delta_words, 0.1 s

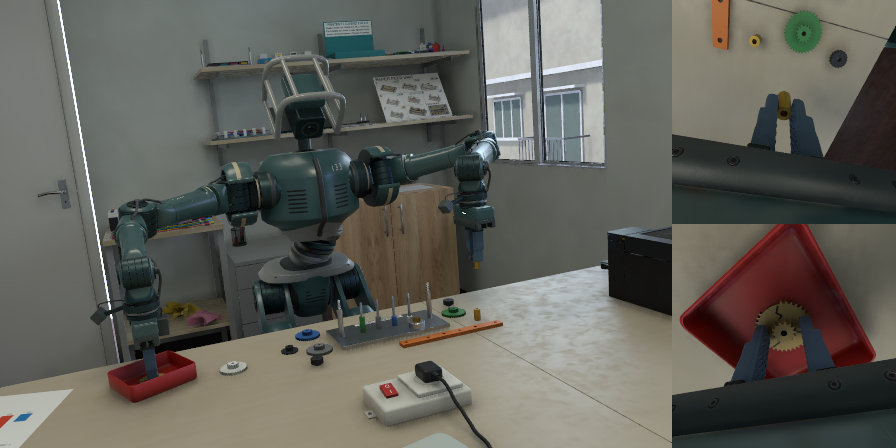R -417 460 1136, 0 100 0, -32 -1 95, 33. L 301 344 1390, 0 100 0, -32 0 95, 14. Base. Camera 1233, -2 17 99, 100 10 0

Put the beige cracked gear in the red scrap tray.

R right 1 up 22 tipaway 0 L right 0 tipaway 0 close 5 B500500500
